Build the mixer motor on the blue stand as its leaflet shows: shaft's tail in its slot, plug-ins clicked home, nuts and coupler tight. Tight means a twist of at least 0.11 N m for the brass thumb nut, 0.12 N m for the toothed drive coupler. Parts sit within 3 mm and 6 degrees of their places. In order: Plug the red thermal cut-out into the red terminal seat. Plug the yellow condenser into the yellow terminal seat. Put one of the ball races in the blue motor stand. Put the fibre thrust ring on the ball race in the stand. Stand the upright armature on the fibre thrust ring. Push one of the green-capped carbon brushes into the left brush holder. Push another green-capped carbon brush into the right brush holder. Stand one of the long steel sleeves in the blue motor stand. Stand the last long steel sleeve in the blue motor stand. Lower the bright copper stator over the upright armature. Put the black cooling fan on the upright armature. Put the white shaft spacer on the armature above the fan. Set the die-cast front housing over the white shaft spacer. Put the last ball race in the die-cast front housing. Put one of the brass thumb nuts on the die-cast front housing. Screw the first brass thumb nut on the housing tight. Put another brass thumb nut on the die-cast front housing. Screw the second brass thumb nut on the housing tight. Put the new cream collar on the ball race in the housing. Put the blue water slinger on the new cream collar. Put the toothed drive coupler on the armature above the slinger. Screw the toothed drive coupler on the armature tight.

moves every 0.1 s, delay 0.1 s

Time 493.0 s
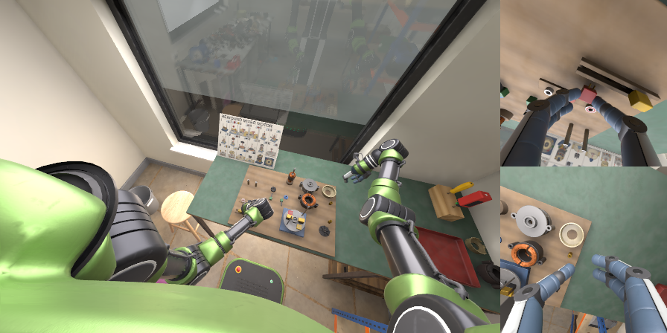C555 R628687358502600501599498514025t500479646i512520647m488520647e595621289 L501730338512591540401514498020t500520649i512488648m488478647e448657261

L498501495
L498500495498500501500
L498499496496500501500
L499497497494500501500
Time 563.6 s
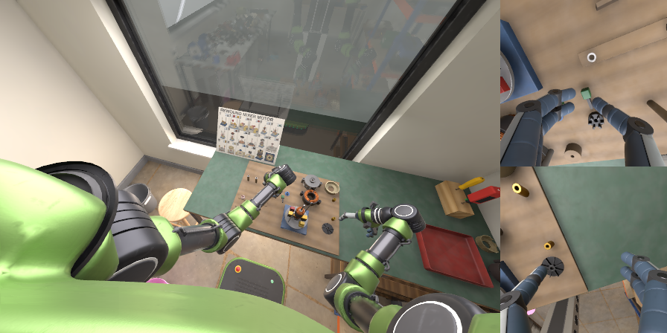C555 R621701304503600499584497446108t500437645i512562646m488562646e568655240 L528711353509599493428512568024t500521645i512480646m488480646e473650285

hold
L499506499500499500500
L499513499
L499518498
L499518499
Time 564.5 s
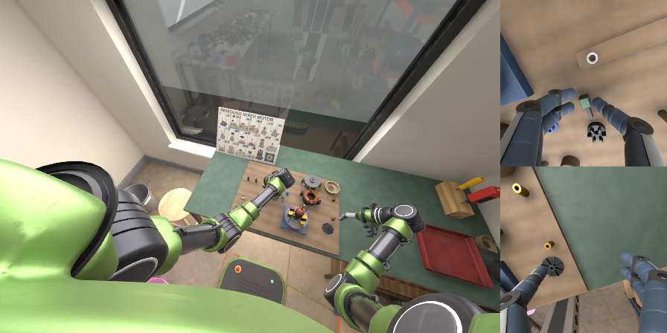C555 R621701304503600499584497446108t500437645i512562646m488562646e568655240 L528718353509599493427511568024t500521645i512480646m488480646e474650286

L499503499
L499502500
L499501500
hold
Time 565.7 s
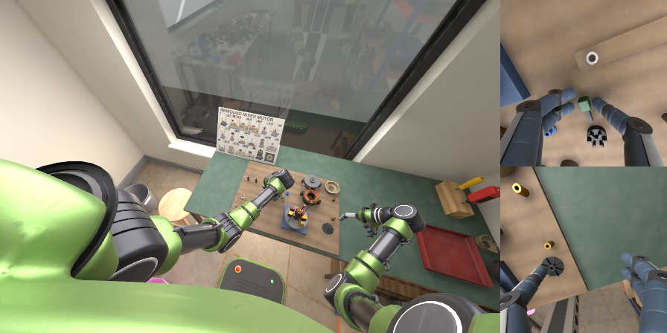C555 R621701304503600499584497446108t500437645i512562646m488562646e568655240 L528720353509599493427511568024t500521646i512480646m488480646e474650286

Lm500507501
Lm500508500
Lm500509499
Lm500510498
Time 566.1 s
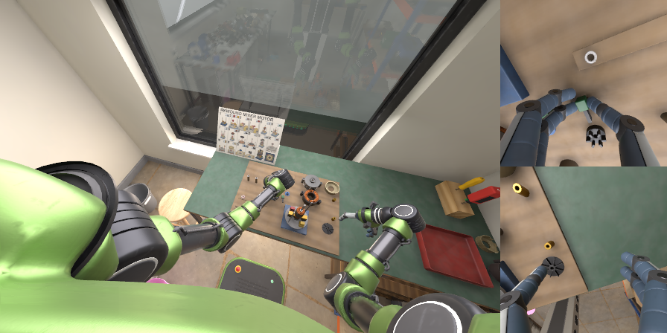C555 R621701304503600499584497446108t500437645i512562646m488562646e568655240 L528720354509599493427511568013t500513646i512480646m488486648e474650286

Lm500510498
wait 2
L499497498
L499494498
L499494499
Lt500495498
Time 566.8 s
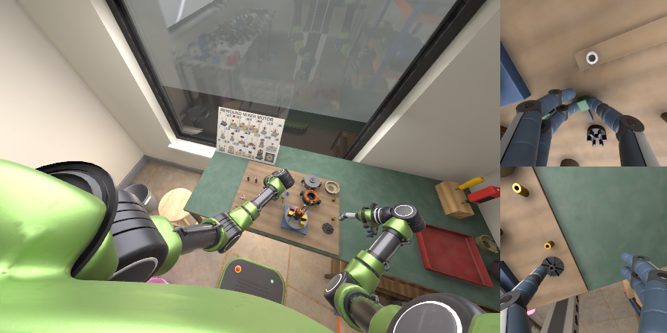C555 R621701304503600499584497446108t500437645i512562646m488562646e568655240 L528719353509599493427511568013t500514647i512480646m488488649e474650286

hold
hold
hold
Rt500520500i500485501m500499500
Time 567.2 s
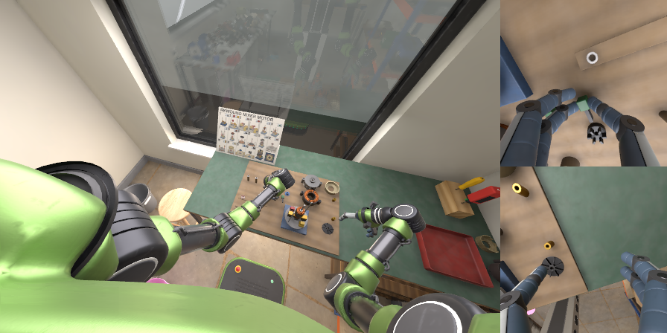C555 R621700304503600499584497446108t500437645i512562646m488562646e568655240 L528719353509599493427511568013t500514647i512480646m488487649e474650286

Rt500530501i500479502 L499499499
Rt500529500i500479501
Rt500522500i500480500
Rt500516499i500482499
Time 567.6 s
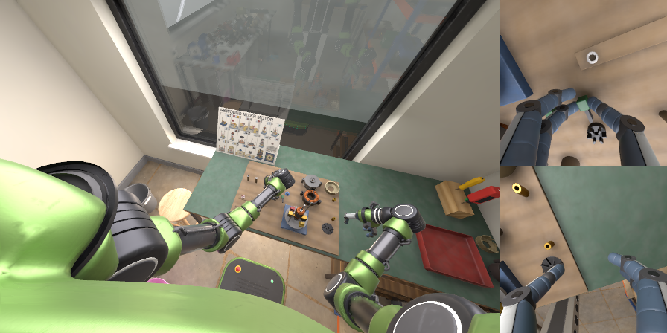C555 R621701304503600499584497446068t500466646i512541648m488561646e568655240 L528719353509599493427511568013t500514647i512480646m488487649e474650286

Ri500484499
Ri500487499
hold
Rt500501500
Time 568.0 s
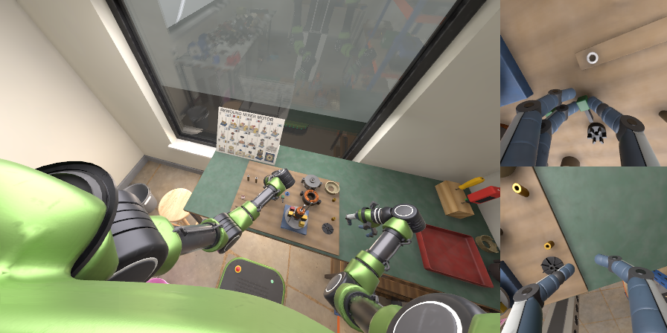C555 R621701304503600499584497446047t500478645i512523647m488561646e568655240 L528719353509599493427511568013t500514647i512480646m488487649e474650286

hold
hold
Ri500499500
hold
R499499500
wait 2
R499497500 L499497500
R499490500e500491501 L499490500e500491501
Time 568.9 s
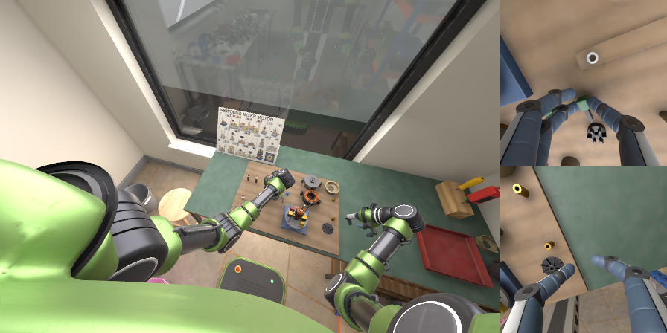C555 R621701304503600499584497446044t500479645i512520647m488561646e568655240 L528719353509599493427511568013t500514647i512480646m488487649e474650286

R499482500e500482501 L499482499e500482501
R498476499e500475501 L499476499e500475501
R498477499e500476500 L498478499e501475501
R498484499e500483501 L498484499e501483501
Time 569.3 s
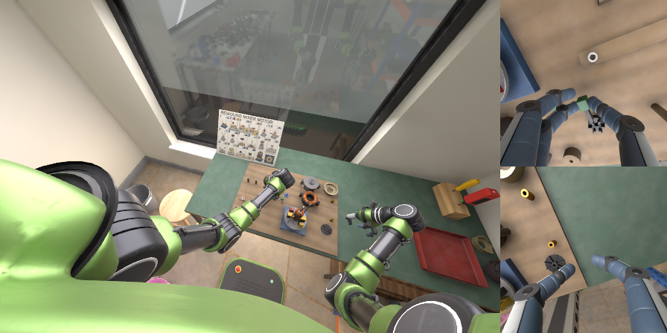C555 R621700304503600499584497446044t500479645i512520647m488561646e568656240 L528718353509599493427511568013t500514647i512480646m488487649e474651286

hold
hold
hold
L499494496500507500500
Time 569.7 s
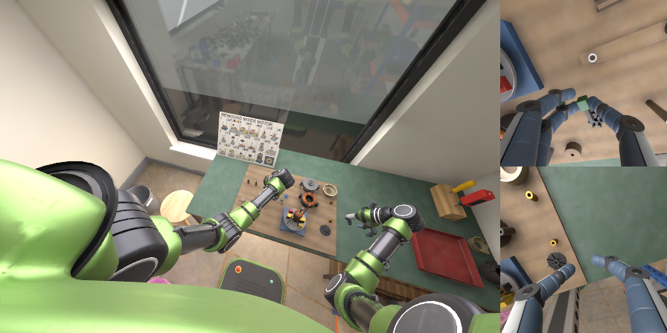C555 R621701304503600499584497446044t500479645i512520647m488561646e568655240 L528719353509599493427511568013t500514647i512480646m488487649e474650286

L499490492500515500500
L499487486501526499500
L499486481501533499500
L499487478501537499500
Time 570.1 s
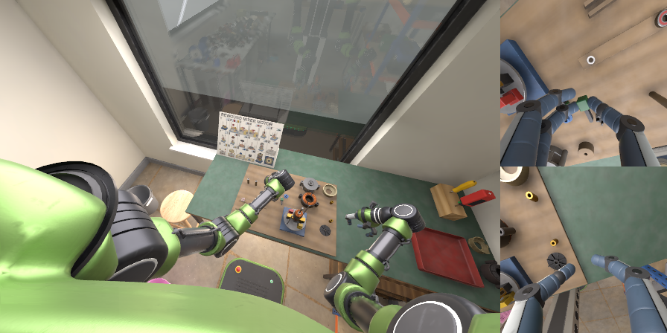C555 R621701304503600499584497446044t500479645i512520647m488561646e568655240 L528716350508599492442511581013t500514647i512480646m488487649e471652283

L500488477500538499500
L501490477500539499500
L501491477500539499500
L501493476500539499500
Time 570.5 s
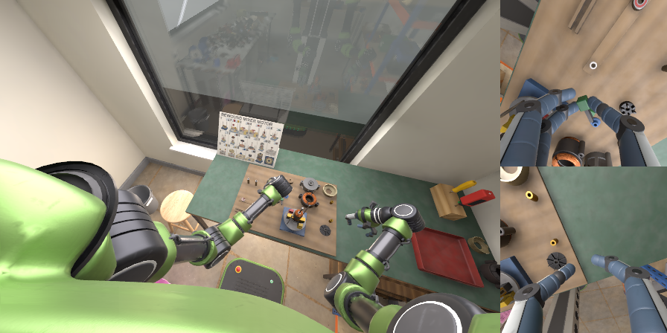C555 R621701304503600499584497446044t500479645i512520647m488561646e568655240 L529712343504599489484512598013t500514647i512480646m488487649e464655276

L502494476500539499500
L503497475500539499500
L505499476500539499500
L507503478500536499500
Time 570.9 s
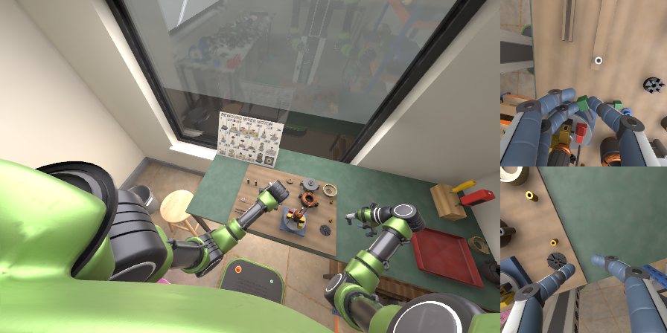C555 R621701304503600499584497446044t500479645i512520647m488561646e568655240 L530710334499599488531512594013t500514647i512480646m488487649e459656270

L508507481500533499500
L508508487500527499500
L506508492500520499500
L503506496500512499500
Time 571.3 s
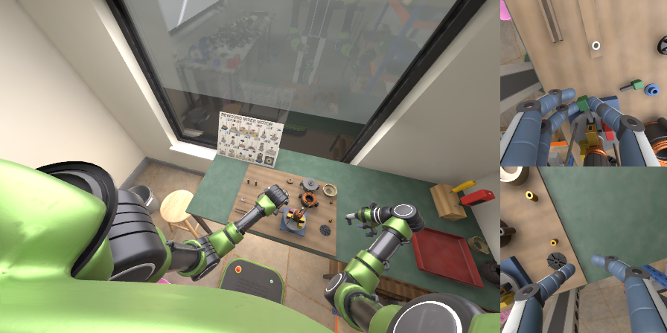C555 R621701305503600499584497446044t500479645i512520647m488561646e568655240 L533712328495599489564511576013t500514647i512480646m488487649e456657267

hold
hold
L499499499
L499499499
hold
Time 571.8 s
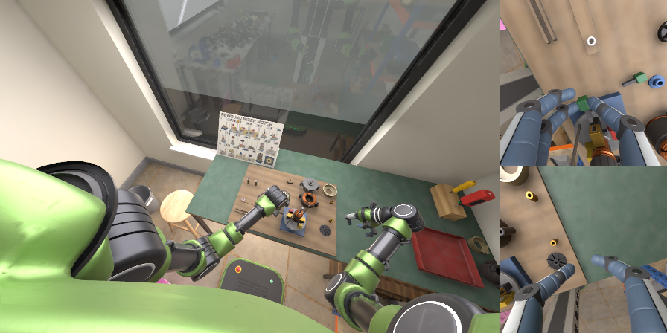C555 R621701304503600499584497446044t500479645i512520647m488561646e568655240 L533714328495599490569511571013t500514647i512480646m488487649e456657267

L503499498500501501500
L509499496500503502500
L512499495
L511499495500502501500
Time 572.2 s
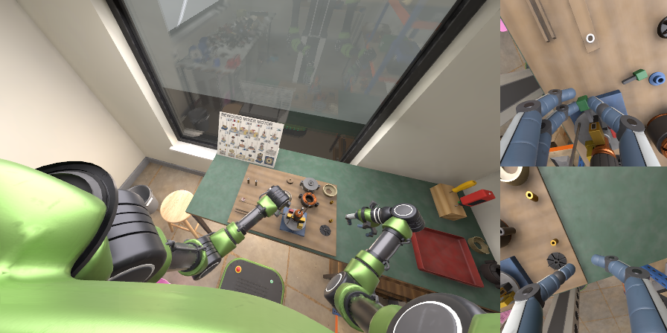C555 R621701304503600499584497446044t500479645i512520647m488561646e568655240 L535714327494599490570512570013t500514647i512480646m488487649e457657268

L508499496
L506499497500501500500
L504499498
hold
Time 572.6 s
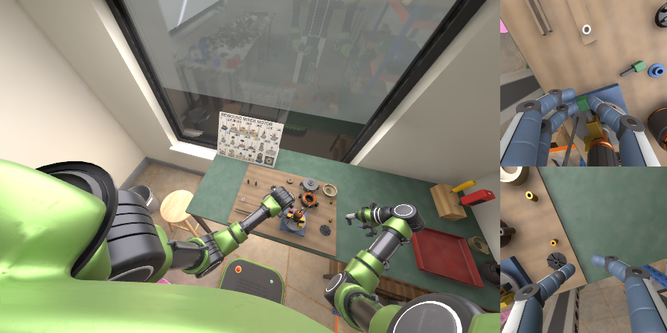C555 R621701304503600499584497446044t500479645i512520647m488561646e568655240 L538713326493599490571512569013t500514647i512480646m488487649e459656269

hold
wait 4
L502499498
L505499497500501501500
L508499497
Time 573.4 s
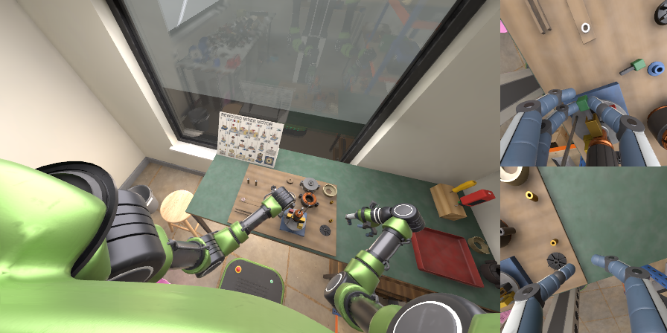C555 R621701304503600499584497446044t500479645i512520647m488561646e568655240 L539713326493599490571512569013t500514647i512480646m488487649e460656269

L509499496500501502500
L508499497
L507499497
L505499497
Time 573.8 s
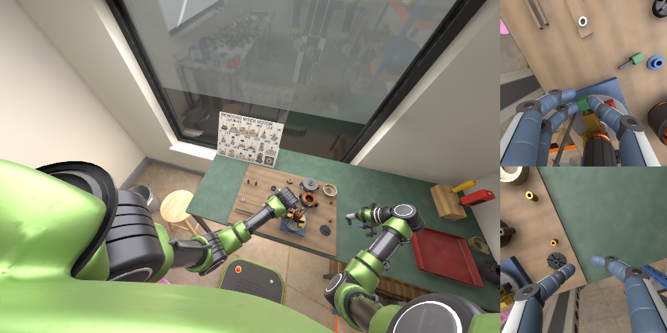C555 R621701304503600499584497446044t500479645i512520647m488561646e568655240 L542713325491599490572514568013t500514647i512480646m488488649e462656271

L503499498
L501499498500500500500
hold
hold
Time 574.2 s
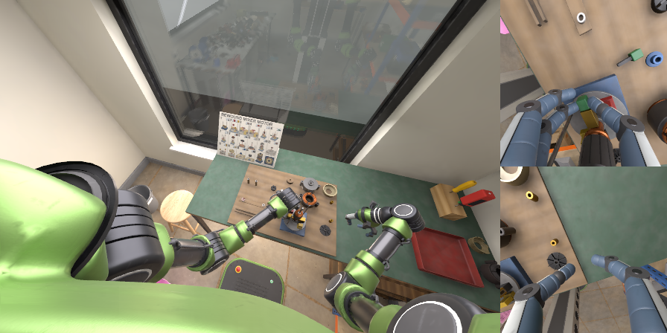C555 R621701304503600499584497446044t500479645i512520647m488561646e568655240 L544713324490599490572514568013t500514647i512480646m488487649e464655271

hold
L498499499
L496499500
L496499500
L496499500
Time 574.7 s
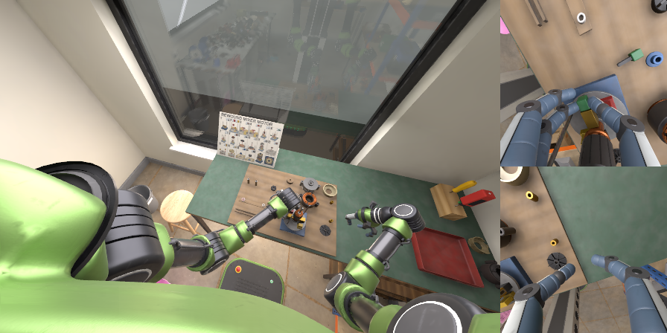C555 R621701304503600499584497446044t500479645i512520647m488561646e568655240 L543713324490599490572514568013t500514647i512480646m488488649e463655271

hold
hold
Lt500510499i500490500m500495500
Lt500509498i500485502m500492500
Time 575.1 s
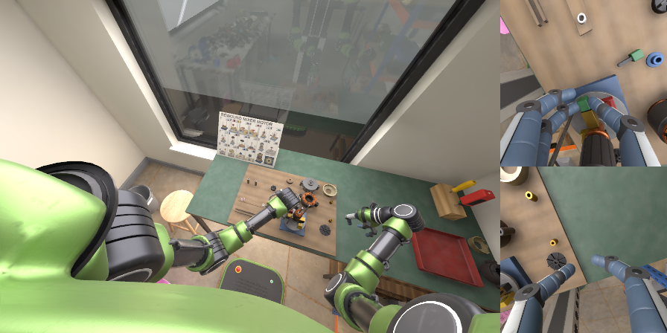C555 R620701304503600499584497446044t500479645i512520647m488561646e568655240 L543713325490599490572514568013t500515647i512480646m488488649e463656271

Lt500508498i500485502m500492500
Lt500505500i500486501
Lt500500501i500488500m500500499
Lt500498501i500488499m500501498
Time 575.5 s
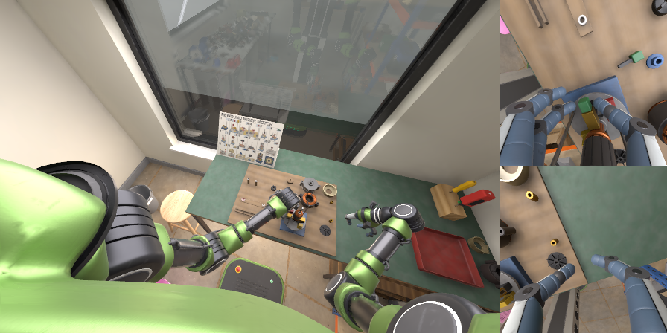C555 R621701304503600499584497446044t500479645i512520647m488561646e568655240 L543713325490599490572514568034t500524645i512464648m488481649e463656271

Lt500496500i500490499
Li500494499
hold
hold
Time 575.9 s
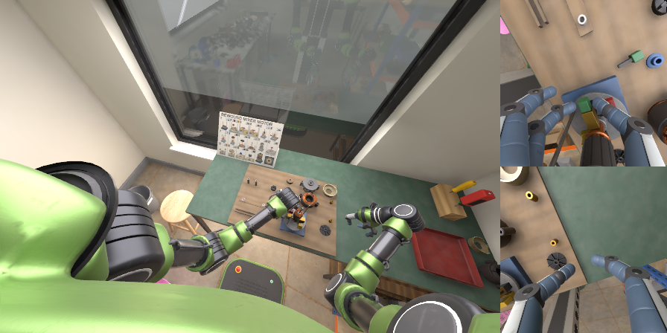C555 R621701304503600499584497446044t500479645i512520647m488561646e568655240 L543713325490599490572514568037t500521646i512452647m488482647e463656271

L496499500
L492498502
L486496503
R498499501 L481494506500498500500
R494497510499500499500 L474490514501491500500
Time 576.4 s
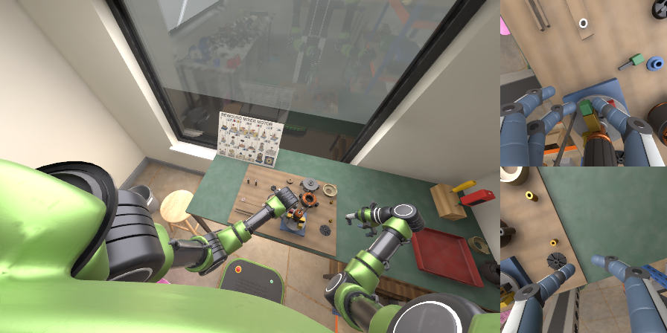C555 R621701304503600499584497446044t500479645i512520647m488561646e568655240 L541713325490599490572514568037t500521646i512451647m488482647e462656270

R488497522498500499500 L468487523501483499500
R480498536497500499500 L461487535502475498500
R472502546496500499500 L457490544503470498500
R465504551496500499500 L455495550503466499500
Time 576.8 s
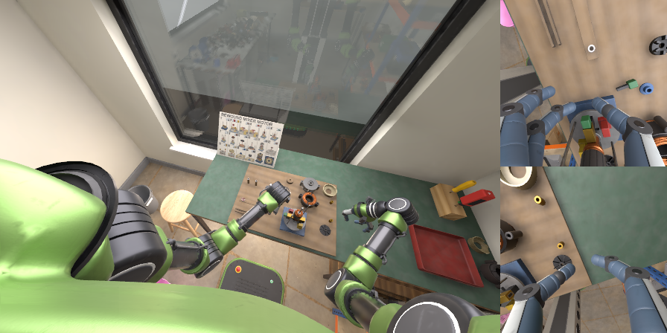C555 R618700311503600497584495446044t500479645i512520647m488561646e569655244 L531709333493599489560512579037t500521646i512451647m488482647e458656270

R460506551496501499500 L455498552504465500500
R456507547496501499500 L456500553504464500500
R452508544496500499500 L457501552505465500500
R449509539496500499500 L459502550505467500500
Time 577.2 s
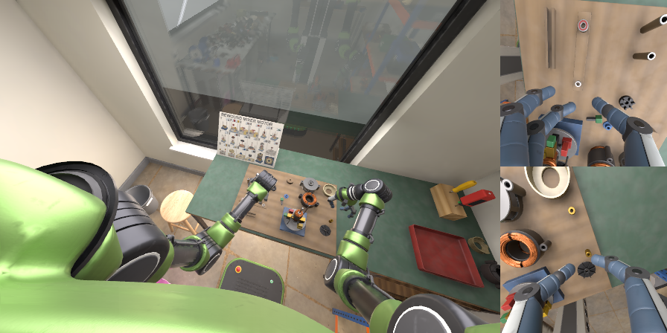C555 R605702328505599491583491446044t500479645i512520647m488561646e570652252 L516708350499600491523509597037t500521646i512451647m488482647e457656272

R446510536496500499500 L463502545504471501500
R444512532495500499500 L470502537503477501500
R442512528495500499500 L478502528502483501500
R441513523495500500500 L486501516502490501500
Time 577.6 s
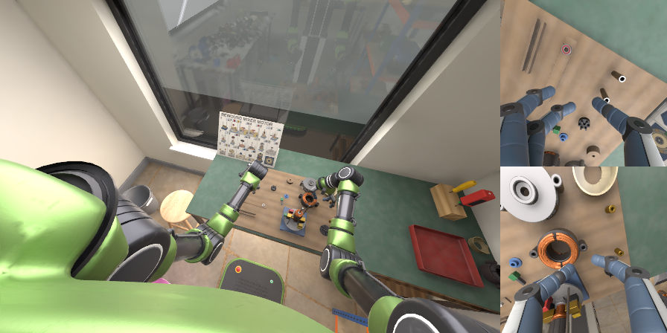C555 R588706342506599484583486447044t500479645i512520647m488561646e567650260 L504709367501600495487505599037t500521646i512451647m488482647e459655278

R439513519496500500500
R438514514496500499500
R438514510496500499500
R442516505 L500499499
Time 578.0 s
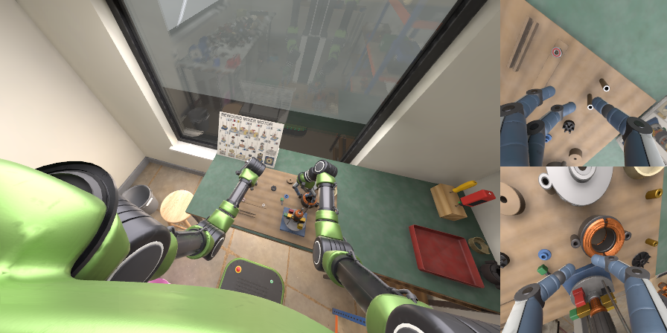C555 R567711349507597478583482448044t500479645i512520647m488561646e561648267 L500709371501600497479503598037t500521646i512451647m488482647e460654280

R448516502497500500500
R460516499
R472514498498501500500
R484510497
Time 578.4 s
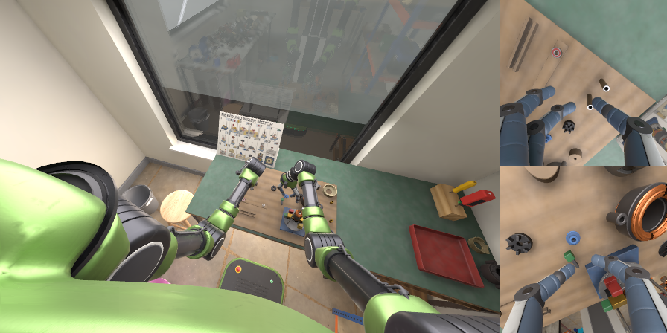C555 R549717351508596474583479449044t500479645i512520647m488561646e555647271 L501709371501600497479503598037t500521646i512451647m488482647e460654281

hold
hold
hold
hold
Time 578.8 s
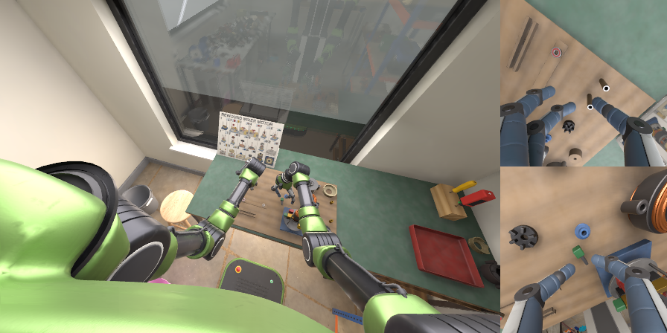C555 R545719350508596473583478448044t500479645i512520647m488561646e554646271 L501709371501600497479503598037t500521646i512451647m488482647e460654281

hold
hold
R501499499 L501499499
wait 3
R500506498
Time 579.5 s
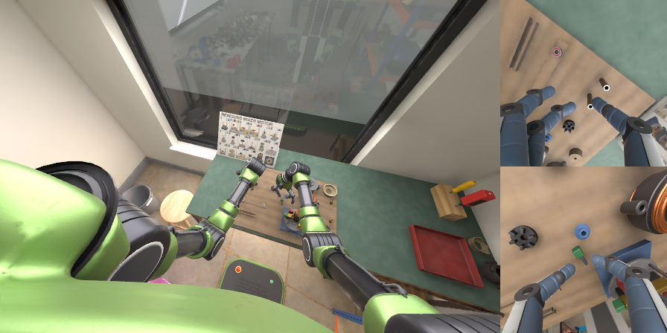C555 R545719350508596473583479448044t500479645i512520647m488561646e554646271 L501709371501600497479503598037t500521646i512451647m488482647e460654281

R500513498
R500518498
R500517498
R500514499
